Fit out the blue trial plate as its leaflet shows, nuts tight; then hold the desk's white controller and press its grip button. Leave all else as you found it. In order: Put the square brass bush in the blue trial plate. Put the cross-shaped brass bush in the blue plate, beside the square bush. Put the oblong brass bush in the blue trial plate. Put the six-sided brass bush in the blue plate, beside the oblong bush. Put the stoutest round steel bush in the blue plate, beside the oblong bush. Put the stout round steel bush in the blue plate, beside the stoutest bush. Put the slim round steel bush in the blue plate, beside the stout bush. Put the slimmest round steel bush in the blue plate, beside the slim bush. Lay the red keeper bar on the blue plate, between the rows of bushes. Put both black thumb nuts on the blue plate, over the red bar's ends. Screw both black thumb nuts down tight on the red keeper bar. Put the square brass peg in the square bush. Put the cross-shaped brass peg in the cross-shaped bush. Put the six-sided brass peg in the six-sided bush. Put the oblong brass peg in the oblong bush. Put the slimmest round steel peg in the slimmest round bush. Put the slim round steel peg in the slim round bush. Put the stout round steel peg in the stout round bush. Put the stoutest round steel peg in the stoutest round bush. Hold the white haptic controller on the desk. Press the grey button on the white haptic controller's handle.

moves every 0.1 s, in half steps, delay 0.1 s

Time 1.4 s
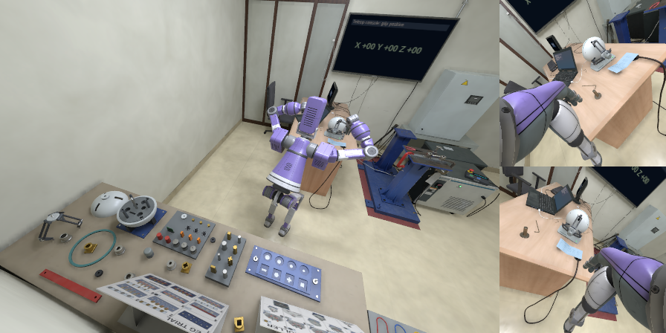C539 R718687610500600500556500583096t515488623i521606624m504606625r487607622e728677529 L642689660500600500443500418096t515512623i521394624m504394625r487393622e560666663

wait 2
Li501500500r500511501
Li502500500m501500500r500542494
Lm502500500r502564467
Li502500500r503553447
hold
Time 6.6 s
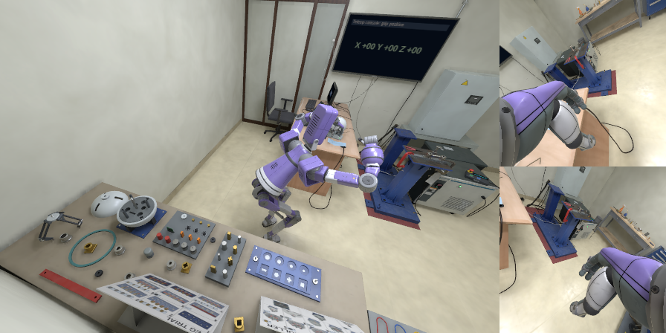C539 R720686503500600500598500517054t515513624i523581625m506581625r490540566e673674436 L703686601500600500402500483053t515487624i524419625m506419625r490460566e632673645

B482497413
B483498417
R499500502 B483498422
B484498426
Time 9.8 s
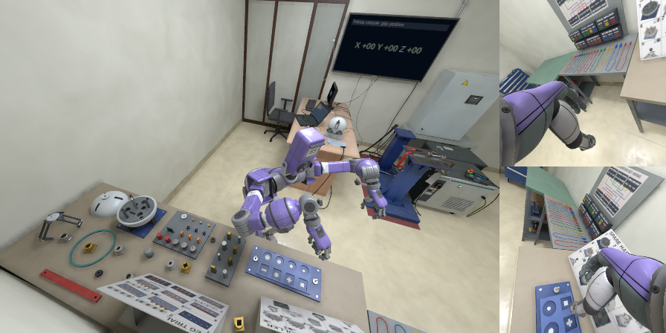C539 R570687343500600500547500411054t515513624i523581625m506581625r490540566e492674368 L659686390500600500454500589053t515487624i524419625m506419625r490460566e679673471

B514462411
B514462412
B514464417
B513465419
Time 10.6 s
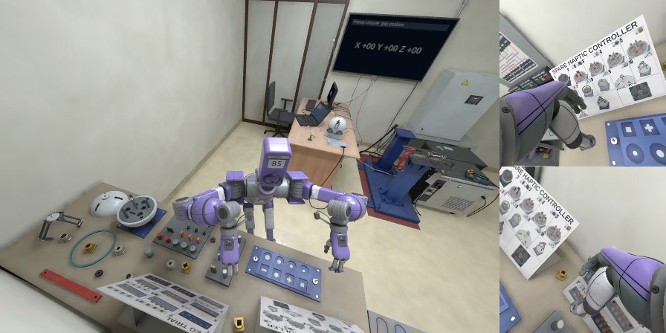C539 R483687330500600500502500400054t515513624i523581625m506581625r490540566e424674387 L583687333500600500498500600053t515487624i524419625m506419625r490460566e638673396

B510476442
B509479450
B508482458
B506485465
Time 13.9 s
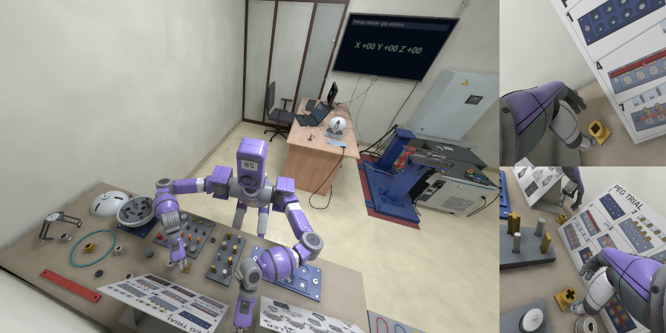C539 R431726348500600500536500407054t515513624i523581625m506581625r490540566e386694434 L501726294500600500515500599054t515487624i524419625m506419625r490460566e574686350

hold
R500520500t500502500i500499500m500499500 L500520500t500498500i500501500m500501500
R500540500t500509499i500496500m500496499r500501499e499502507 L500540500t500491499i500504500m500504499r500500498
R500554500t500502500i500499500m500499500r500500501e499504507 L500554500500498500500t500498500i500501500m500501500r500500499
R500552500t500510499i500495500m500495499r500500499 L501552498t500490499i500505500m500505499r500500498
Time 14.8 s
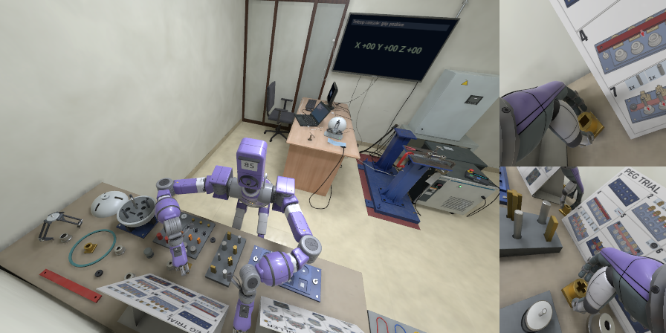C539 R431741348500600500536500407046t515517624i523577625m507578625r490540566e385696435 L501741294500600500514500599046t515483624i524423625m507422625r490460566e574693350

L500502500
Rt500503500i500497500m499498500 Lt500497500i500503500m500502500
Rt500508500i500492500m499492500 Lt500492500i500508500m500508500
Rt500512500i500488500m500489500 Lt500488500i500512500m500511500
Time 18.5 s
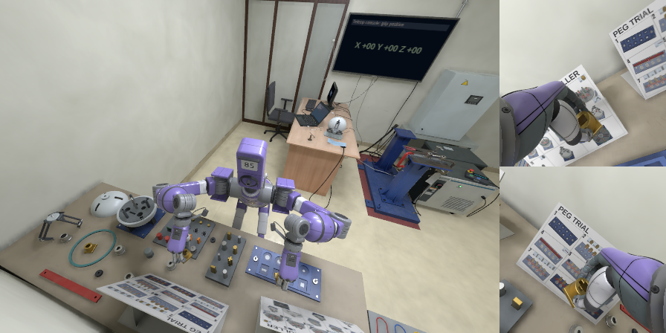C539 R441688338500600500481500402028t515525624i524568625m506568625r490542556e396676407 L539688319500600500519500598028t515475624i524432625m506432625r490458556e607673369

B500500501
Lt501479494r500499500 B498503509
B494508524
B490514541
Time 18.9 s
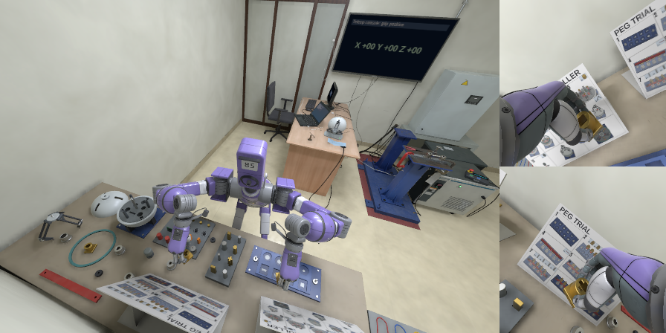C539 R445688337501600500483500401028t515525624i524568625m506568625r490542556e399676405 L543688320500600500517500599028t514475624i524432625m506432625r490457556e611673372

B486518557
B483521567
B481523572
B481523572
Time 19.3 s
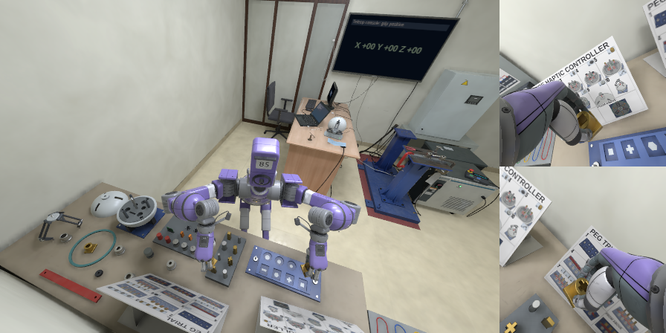C539 R477688332501600500501500400028t515525624i524568625m506568625r490542556e420676390 L577688333500600500499500600028t514475624i524432625m506432625r490457556e634673395

B482521567
B486518557
R496500499500500500500 B489514543
B494508527
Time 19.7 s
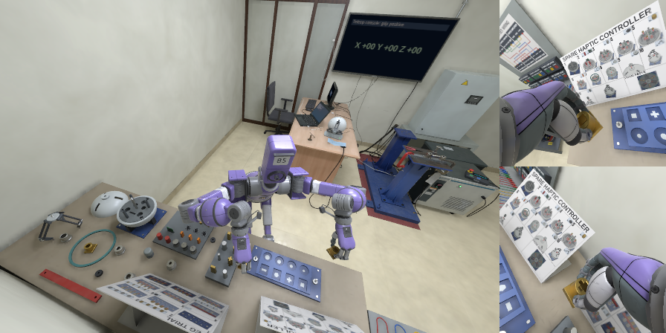C539 R508688332500600500518500402028t515525624i524568625m506568625r490542556e441675380 L606688350500600500482500598028t514475624i524432625m506432625r490457556e651673421

B497503511
R496498499
hold
hold
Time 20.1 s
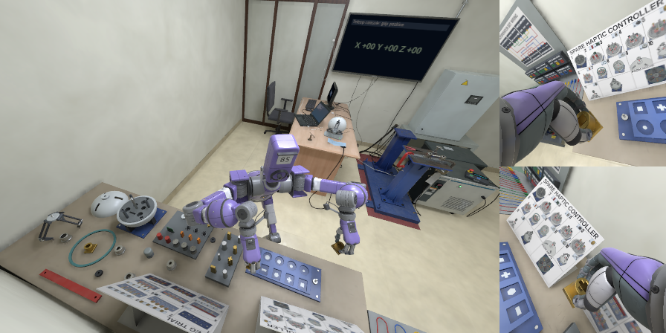C539 R511688333500600500520500402028t515525624i524568625m506568625r490542556e444676379 L609688352500600500480500598028t514475624i524432625m506432625r490457556e653673424

Lt503479494
hold
hold
L489508494500506500500
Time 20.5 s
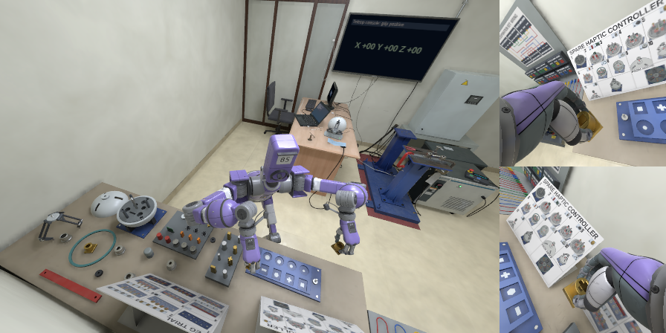C539 R511688333500600500520500402028t515525624i524568625m506568625r490542556e444676379 L609688352500600500480500598028t514475624i524432625m506432625r490457556e653673424

L477520486500514500500
L464534478500524500500
L455542473500530500500
L450548469499534502500
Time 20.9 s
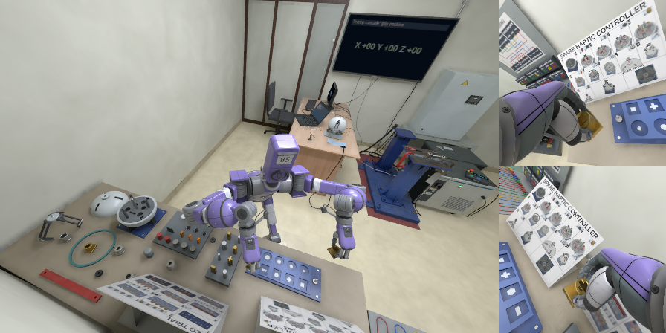C539 R511688333500600500520500402028t515525624i524568625m506568625r490542556e444676379 L603694348500600500495500600028t514475624i524432625m506432625r490457556e652676421

L447550467499536502500
L446552465499538502500
L444552467500538500500e484522469
L444554467500536500500e480524465
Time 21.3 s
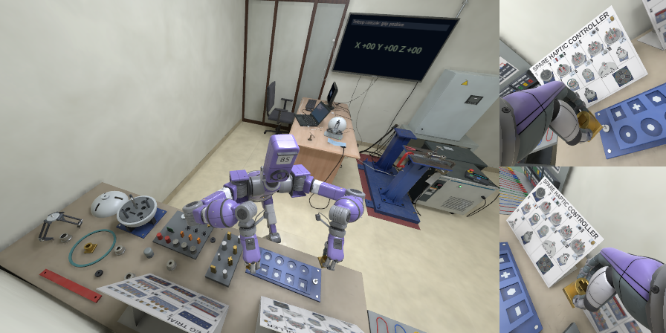C539 R511688333500600500520500402028t515525624i524568625m506568625r490542556e444675379 L592705341500600500521500598028t514475624i524432625m506432625r490457556e649681414

L444552467499536502500e480524468
L444554467499536502500
L447552467499536502500
L458560473499528502500
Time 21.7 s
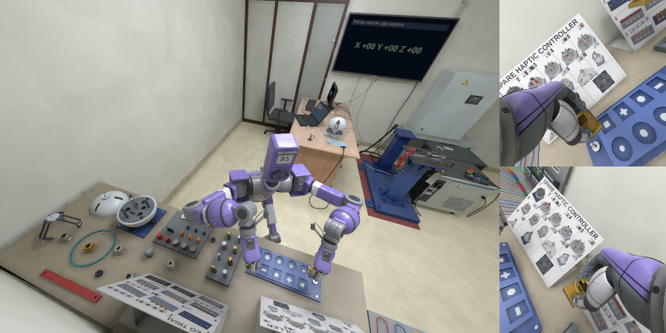C539 R511688333500600500520500402028t515525624i524568625m506568625r490542556e443675380 L580716335500600500545500589028t514475624i524432625m506432625r490457556e644687407

L468564479499522502500
L485560490
L494552498500504500500
Rt501520494i498489497m501491497r500501500 L499544502
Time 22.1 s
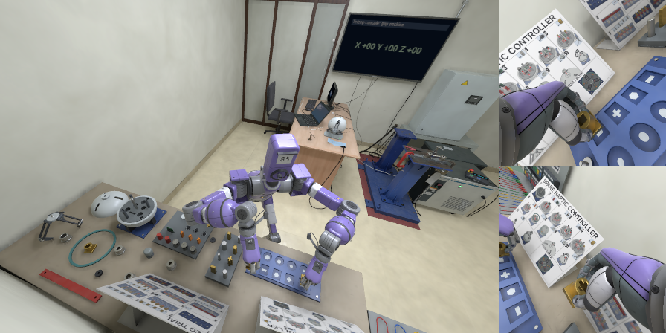C539 R511688333500600500520500402028t515525624i524568625m506568625r490542556e443675380 L576729332499600500554500584028t514475624i524432625m506432625r490457556e642694404

L500536500
L502520501t504479494
hold
hold
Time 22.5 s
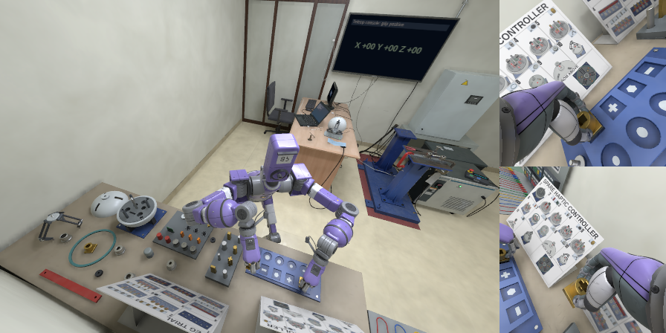C539 R511688333500600500520500402028t515525624i524568625m507568625r490543556e443675380 L576734332499600500554500584028t515475624i524432625m506432625r490457556e642696405

hold
hold
L500504497e500496497
L500512497e500500497
L501516498e502504501
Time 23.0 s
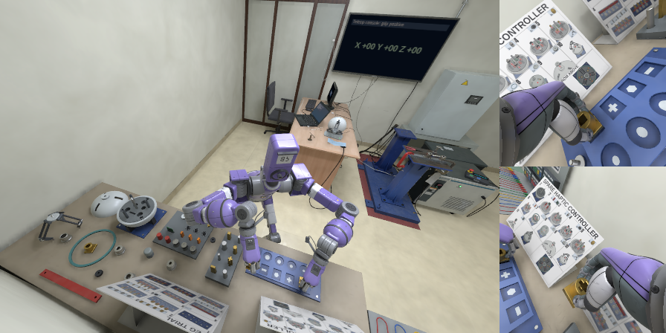C539 R511688333500600500520500402028t515525624i524568625m507568625r490543556e444676379 L576735332499600500554500584028t516475624i524432625m506432625r490457556e642696405

L500512500
L500512500
L500512500
L500510500
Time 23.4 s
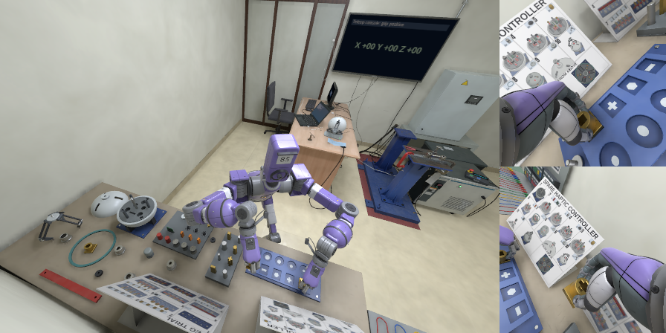C539 R511688333500600500520500402028t515525624i524568625m507568625r490543556e444675379 L576738331499600500554500584028t515476624i524432625m506432625r490457556e642697405

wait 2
L500504500t501489498i499506499m500504499
L500504500500502500500t500501500i500501500m500501500
Li500499500m500499500
Rt503520494 L500500500t500501500i500498500m500498500
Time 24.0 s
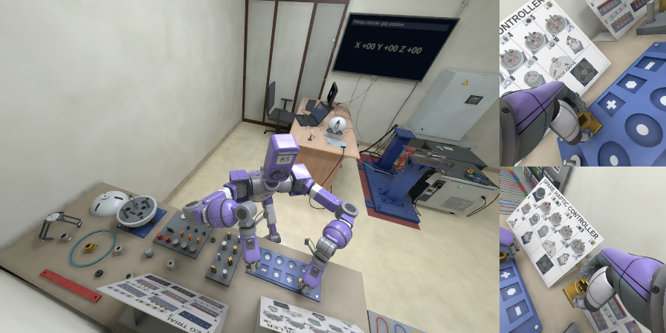C539 R511688333500600500520500402028t515525624i524568625m507568625r490543556e444675379 L576738331499600500555501584031t515478624i524431626m506432625r490457556e642698405

L502482501t500501500i500498500m500497500
L502460501t500502500i500497500m500497500
L502442501t500507500i500493500m500493500r500502504
R503500500 L505438504500496500500t500502500i500497500m500498500r500501505
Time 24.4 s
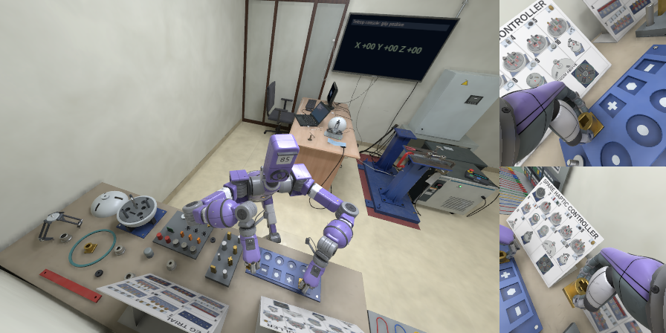C539 R511688333500600500520500402028t515525624i524568625m507568625r490543556e444675379 L576734331499600500555501584035t515479624i524429626m506428625r490457556e642695405

R519510503 L514436511500488500500t500506500i500493500m500494500r500501505
R540524505 L529436519500480500500t500506500i500494500m500494500r500501506e516464518
R563538505 L542438527500472500500e524460530
R582550508 L550436534500466500500t500503500r500501504
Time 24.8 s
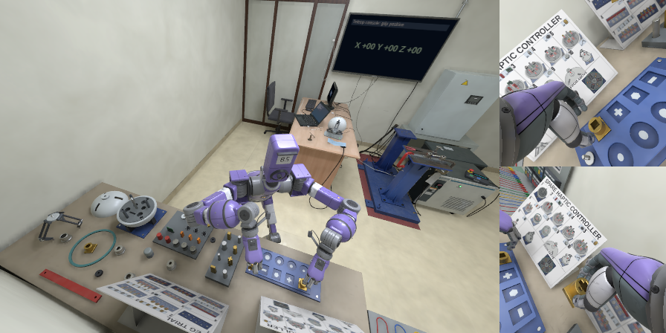C539 R516691333500600500520500402028t515525624i524568625m507568625r490543556e447676376 L580721334499600500546501589050t515486624i524421626m506421625r490459563e645688408

R590558510 L553438536500462500500
R596562509 L556438536501462498500
R596562509500502500500 L556438536501462498500r500500501
R595560508e575514466 L552440535501464498500
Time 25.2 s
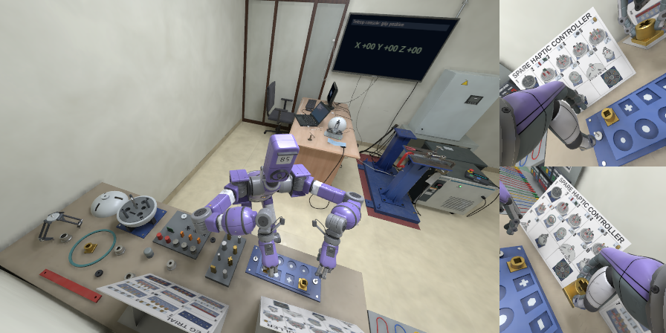C539 R537705335500600500519500402028t515525624i524568625m507568625r490543556e461679368 L593706342499600499518501598054t515488624i524419626m506419625r490460566e650682416

R596562509e580512470 L553438536501464498500e513466531
R593560510e580514475 L552440535501464498500
R582564508498500499500 L548442532500466500500
R563570505 L544450529500470500500
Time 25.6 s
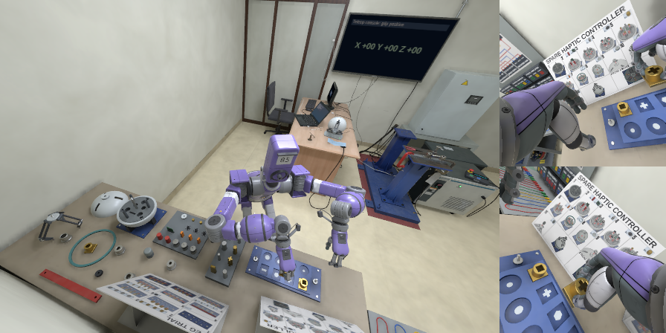C539 R554716337500600500519500402028t516525624i524568625m507568625r490543556e477683363 L602695348500600499495501600054t515488624i524419626m506419625r490460566e652675422

R534566502 L535462521501476498500
R514558502 L523472516501482498500
R502550501 L511486509
R500542500 L505494504
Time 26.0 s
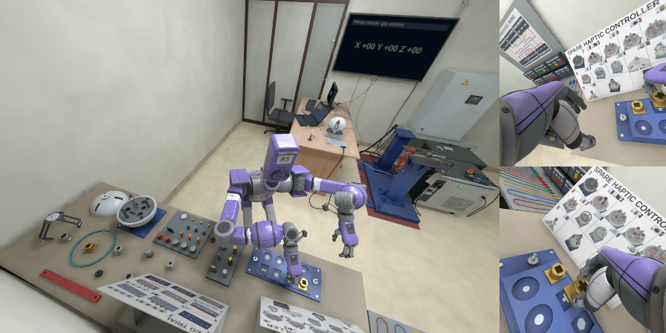C539 R561730337500600500519500402028t516525624i524568625m507568625r490543556e480690362 L608688353500600500480500598054t515488624i524419626m506419625r490460566e653673424

R500522500
hold
hold
hold
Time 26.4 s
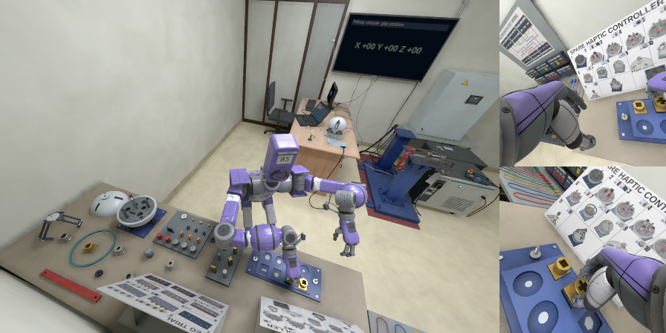C539 R561734337500600500519500402028t516525624i524568625m507568625r490543556e480692362 L609688353500600500480500598054t515488624i524419626m506419625r490460566e653673424

hold
R498506499e500496500
R498512499
R498514499
R500512500
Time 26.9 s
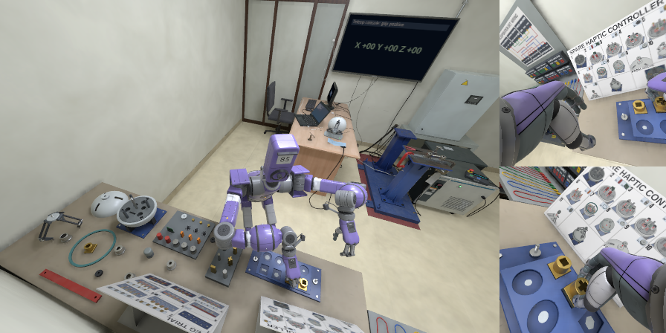C539 R561736337500600500519500402028t516525624i524568625m507568625r490543556e480692362 L609688353500600500480500598054t515488624i524419626m506419625r490460566e653673424

R500512500
R499512502
R499508502
hold
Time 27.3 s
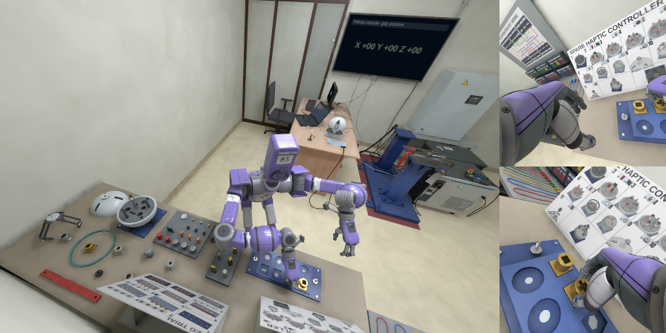C539 R561738337500600500519500402028t516525624i524568625m507568625r490543556e480693362 L609688353500600500480500598054t515488624i524419626m506419625r490460566e653673424

hold
R500502500t500510498i499494499m500495498
R500502500500502500500t500499500i500499500m500499500
Ri500501500m500501500
R500500500t500499500i500502500m500502500
R500480500t500499500i500502500m500502500
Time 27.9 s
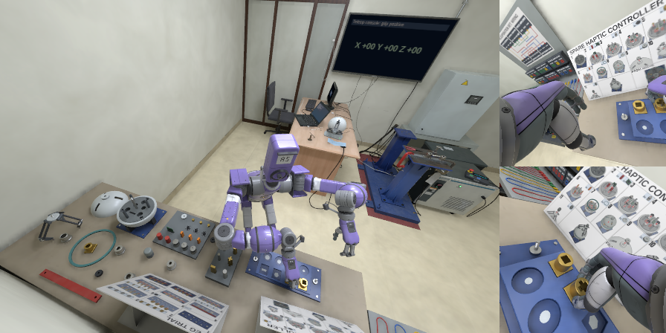C539 R561738337500600500518500402032t515523624i524570626m507570625r490543556e480694362 L609688353500600500480500598054t515488624i524419626m506419625r490460566e653673424

R500456500t500501500i499500500m500500499
R496438499t500494500i500506500m500505500r500499502
R487432500t500489500i500511500m500511500r500499505e490462502
R464428496t500490500r500497507e468460507
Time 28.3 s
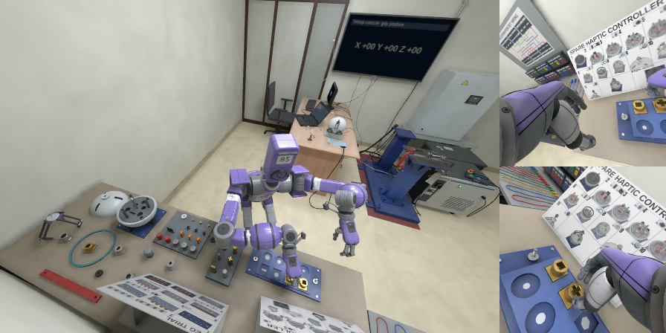C539 R560727337500600499518499402042t515518624i524575626m507575625r490542558e479688362 L609688353500600500480500598054t515488624i524419626m506419625r490460566e653673424

R441430496r500498507e447466513
R421430492500498500500e431470521
R411432491r500500503e423470527
R407432490
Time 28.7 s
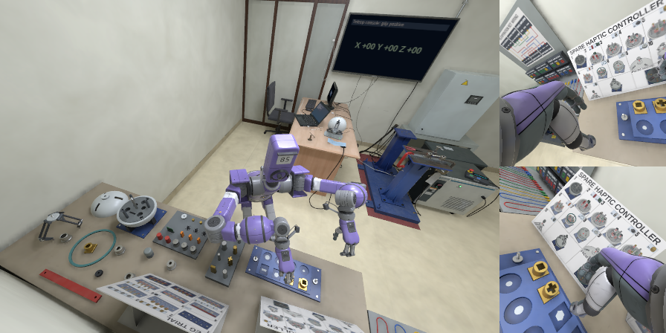C539 R545713335500600499519499402054t515512624i524581626m507582625r490540565e466681366 L609688353500600500480500598054t515488624i524419626m506419625r490460566e653673424

R407430490
R407430490502498501500
R408432492
R411434491
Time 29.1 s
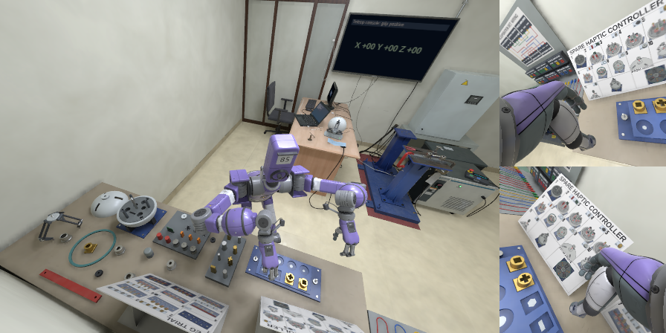C539 R526699334500600500520500402055t515512624i524581626m507582625r490540566e452678373 L609688353500600500480500598054t515488624i524419626m506419625r490460566e653673424

R418438492
R435452493e467486527
R456468497e478486521
R477482496
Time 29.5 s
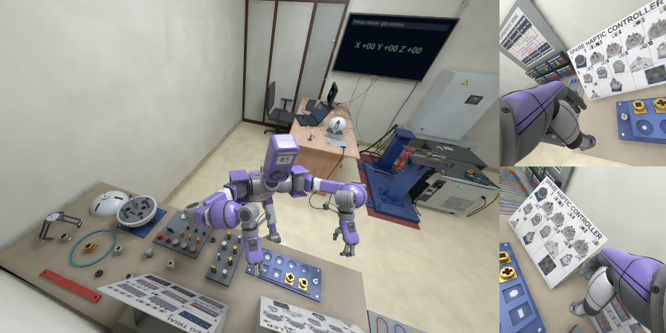C539 R512689333500600500520500402055t515512624i524581626m507582625r490540566e444676379 L609688353500600500480500598054t515488624i524419626m506419625r490460566e653673424

hold
hold
hold
hold
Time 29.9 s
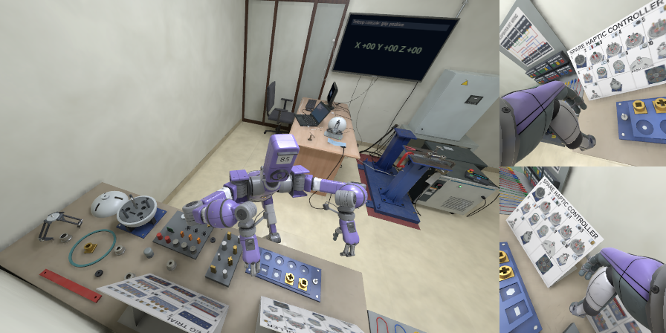C539 R511688332500600500520500402055t515512624i524581626m507582625r490540566e443675380 L609688353500600500480500598054t515488624i524419626m506419625r490460566e653673424

B500500499
B500502498
B500504496
R502500501 B499506495
B499507493
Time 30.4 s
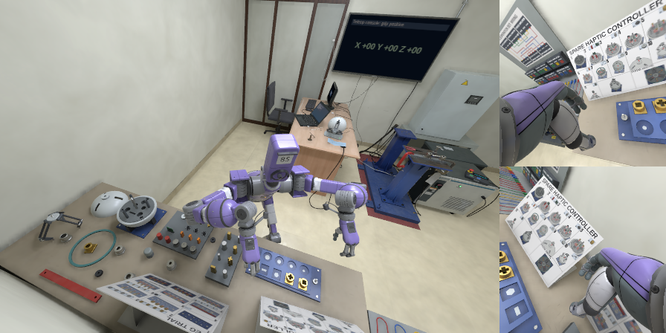C539 R511688333500600500519500402055t515512624i524581626m507582625r490540566e444675381 L609688352500600500481500598054t515488624i524419626m506419625r490460566e654673424

B499508492
B499510490
B498511489
B498513487
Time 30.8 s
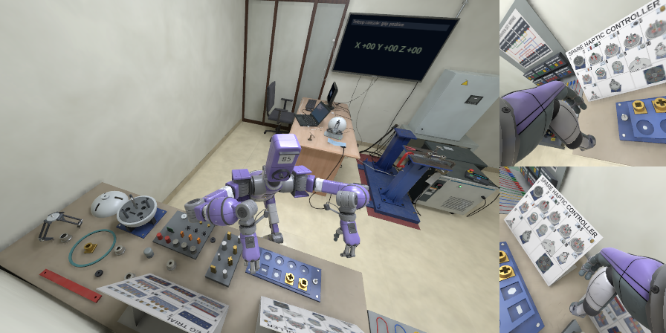C539 R511688335500600500516500401055t515512624i524581626m507582625r490540566e445675385 L609688352500600500483500599054t515488624i524419626m506419625r490460566e656673422

B498515486
B498516484
B498517483
B498519481
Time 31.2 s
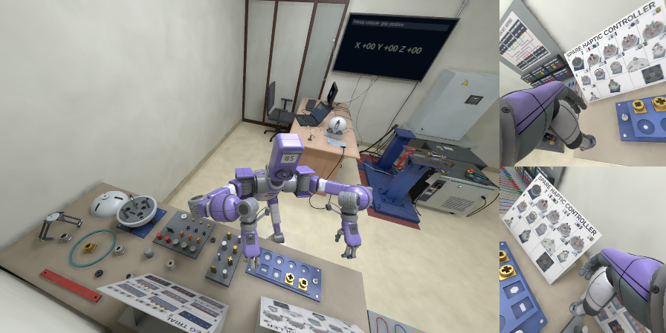C539 R511688338500600500512500401055t515512624i524581626m507582625r490540566e447675390 L610688351500600500488500599054t515488624i524419626m506419625r490460566e660673418

B498521480
B497522478
B497523477
B497525476
